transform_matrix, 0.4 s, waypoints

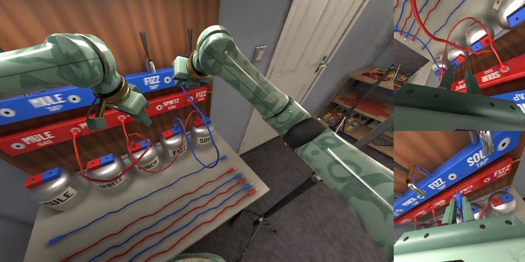R 592 49 415, 65 47 -60, 34 -89 -31, 15. L 461 163 351, 36 -12 -93, 44 90 5, 27. Base. Camera 136 -2 615, 72 -1 -69, -2 -100 0
right matrix: 0.681 0.342 0.647 0.592 0.003 -0.885 0.465 0.049 0.732 -0.315 -0.604 0.415; gripper: 0.015
left matrix: -0.824 0.437 0.360 0.461 0.423 0.898 -0.122 0.163 -0.376 0.052 -0.925 0.351; gripper: 0.027
base: 0.000 0.000 0.000

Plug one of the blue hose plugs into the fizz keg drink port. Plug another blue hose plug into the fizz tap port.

right matrix: 0.647 0.438 0.624 0.636 0.035 -0.835 0.549 0.082 0.762 -0.333 -0.556 0.397; gripper: 0.000
left matrix: -0.739 0.652 0.168 0.399 0.647 0.757 -0.089 0.224 -0.186 0.043 -0.982 0.327
